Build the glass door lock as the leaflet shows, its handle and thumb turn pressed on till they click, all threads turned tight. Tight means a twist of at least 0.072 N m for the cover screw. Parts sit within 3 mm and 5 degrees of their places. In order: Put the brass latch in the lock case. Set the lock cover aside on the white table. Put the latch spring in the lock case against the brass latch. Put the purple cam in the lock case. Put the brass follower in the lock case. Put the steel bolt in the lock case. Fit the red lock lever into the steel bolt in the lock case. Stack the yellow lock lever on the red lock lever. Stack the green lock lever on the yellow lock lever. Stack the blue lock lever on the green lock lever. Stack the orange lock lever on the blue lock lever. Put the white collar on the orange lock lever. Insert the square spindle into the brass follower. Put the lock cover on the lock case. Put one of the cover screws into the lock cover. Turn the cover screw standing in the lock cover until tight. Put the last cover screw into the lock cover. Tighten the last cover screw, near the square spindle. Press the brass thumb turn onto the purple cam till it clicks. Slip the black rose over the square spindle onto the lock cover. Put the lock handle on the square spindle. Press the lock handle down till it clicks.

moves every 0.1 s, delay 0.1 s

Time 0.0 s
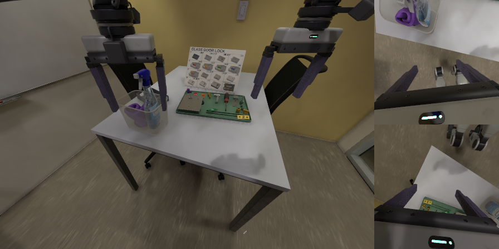C540 R570549343500600500400500496128e603497278 L465551327500600500600500505128e409495279 E498540

hold
R500498500 L500498500
R500493500e500494500 L500494500e500494500
R500487500e500486500 L500487500e500487500
R500481500e500481500 L500481500e500481500
R500477500e499479500 L500477500e501479500
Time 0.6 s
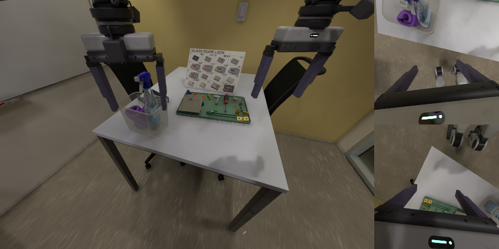C540 R570548343500600500400500496128e603498278 L465550327500600500600500505128e409496279 E498540

R500476500e499478500 L500476500e501478500
R500476500e499478500 L500477500e500478500
R499478500e500479500 L500478500e500479500
R500480500e500480500 L500479500e500479500
R500480500e500480500 L500480500e500480500
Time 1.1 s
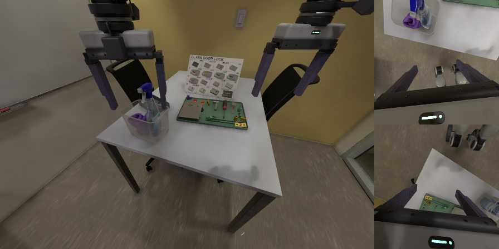C540 R570547343500600500400500496128e602498278 L465549327500600500600500505128e410496278 E498540

R500480500e500480500 L500480500e500480500
R500480500e500480500 L500480500e500480500
R500480500e500480500 L500480500e500480500
R500481500e500480500 L500481500e500480500
R500480500e500480500 L500481500e500480500
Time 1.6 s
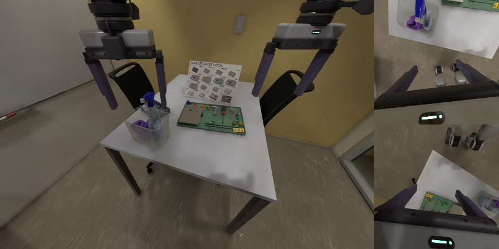C540 R570547343500600500400500496128e602498278 L465549327500600500600500505128e410496278 E498540

R500481500e500480500 L500481500e500480500
R500481500e500480500 L500480500e500480500
R500482500e501481500 L500481500e499481500
R500485500e502482500 L500485500e498482501
R500491500e502487500 L500492500e498487501
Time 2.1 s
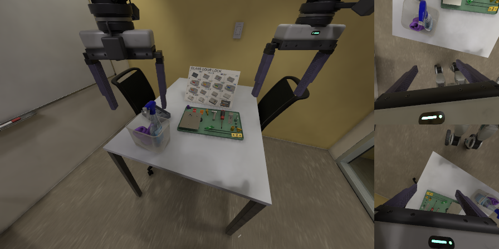C540 R570547343500600500400500496128e602498278 L465549327500600500600500505128e410496278 E498540

hold
hold
hold
hold
hold
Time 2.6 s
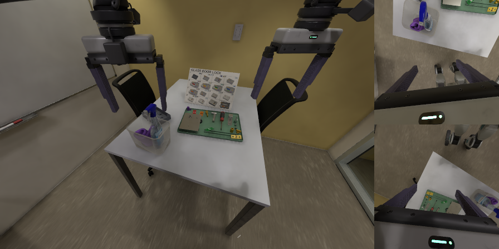C540 R570549343500600500400500496128e603498278 L465551327500600500600500505128e409495279 E498540

L500499500 B500500502
B500500511
B500500525
R498499500 B500500540
L498500500 B500500552
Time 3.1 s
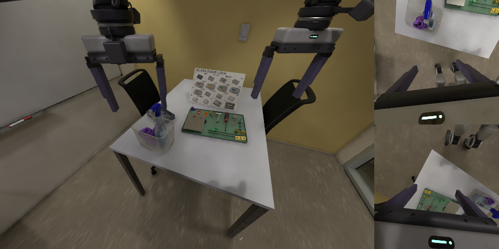C540 R570549343500600500400500496128e604498276 L465551327500600500600500505128e410495280 E498540

R498500501 L498500500 B500500562
B500500568
B500500572
B500500573
B500500570
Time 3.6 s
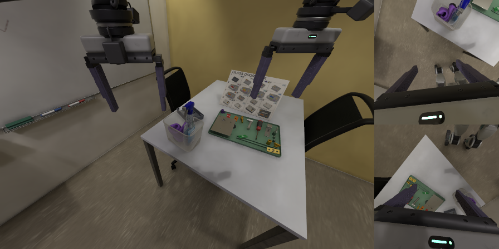C540 R570549344500600500400500496128e604498275 L465551327500600500600500505128e411495281 E498540

B500500563
B500500554
B500500543
B500500530
R501500499 B500500516
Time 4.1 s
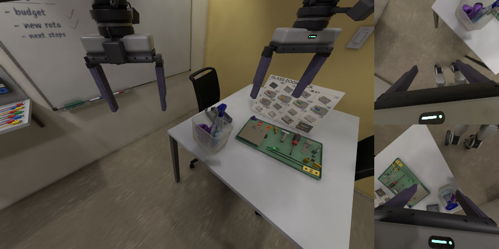C540 R570549343501600500400501496128e603497277 L465551327501600500600499505128e410495279 E498540

R502500499 L502500500 B503500505
B510500501
B521500501
B531500503
B541500505
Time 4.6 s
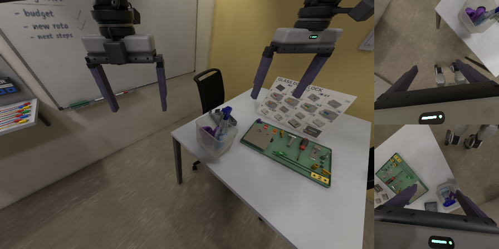C540 R570548343500600500400500496128e603498276 L465550327500600500600500505128e409495277 E498540

B549500507
B556501507
B561501508
R500500501 B564500508
B566500508
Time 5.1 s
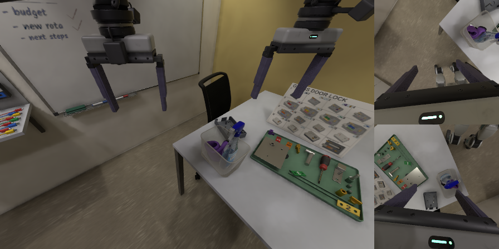C540 R570549343500600500400500496128e603498274 L465551327500600500600500505128e409495275 E498540

B567501508
B566501508
B564500508
B559500508
B553500507
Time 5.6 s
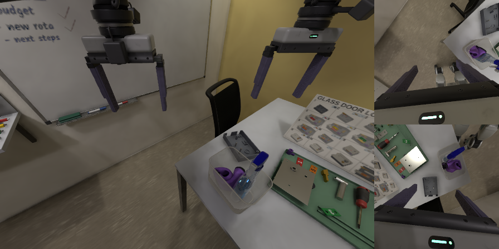C540 R570549343500600500400500496128e603498274 L465551327500600500600500505128e409495275 E498540

B545501506
B537500504
B528500503
B518500502
hold
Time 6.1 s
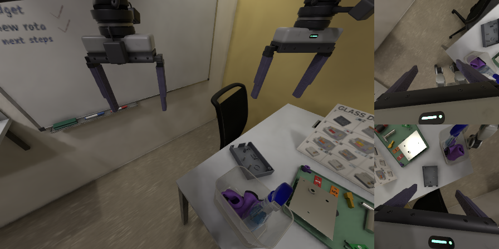C540 R570549343500600500400500496128e603497276 L465551327500600500600500505128e409495277 E498540

hold
hold
hold
hold
hold
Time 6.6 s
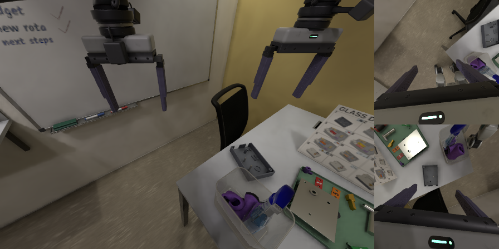C540 R570549343500600500400500496128e603498278 L465551327500600500600500505128e409495279 E498540

hold
E499500
E484502
E457506
E431509
E422510
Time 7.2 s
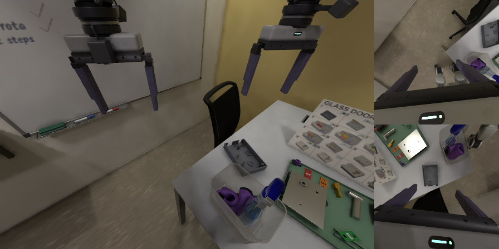C541 R559548350500600500401500486128e598497288 L456550323500600500599500515128e405495270 E492541

E436508
hold
hold
hold
hold
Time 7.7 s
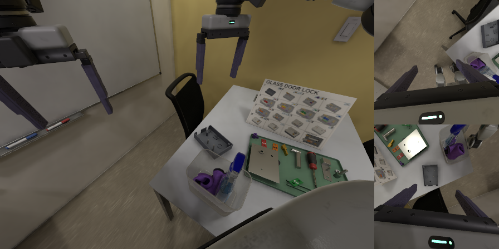C543 R525548361500600500408500461128e579497312 L433550309500600500592500540128e398494244 E477543

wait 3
R502498499500501500500
R505498496500504500460
R513505490500511500460
R522515484500518500460
R531527478500525500500
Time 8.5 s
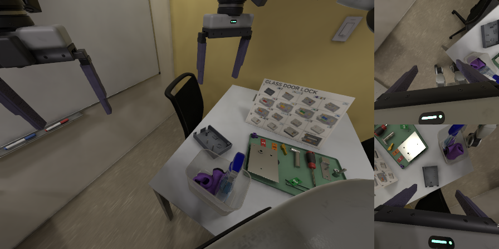C543 R528548359500600500405500468128e583497311 L433550309500600500592500540128e398494243 E477543

R536536474499530500460
R538540472499531500460e546522480
R538540472499531500460e545530480
R538540472499532500471e543539480
R538540472499532500500e540546478
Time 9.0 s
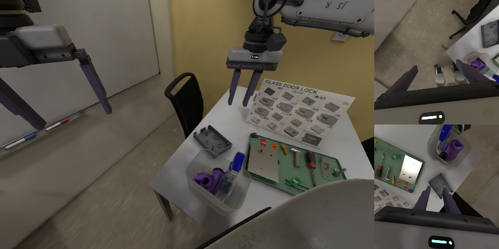C543 R546566346500600501402500521031e607508302 L433550309500600500592500540128e398494243 E477543

R538540473499532500500e536550474
R538540473499532500500e532552469
R538539472499531500500
R538539472499531499500
R538540473500532499500e517541454
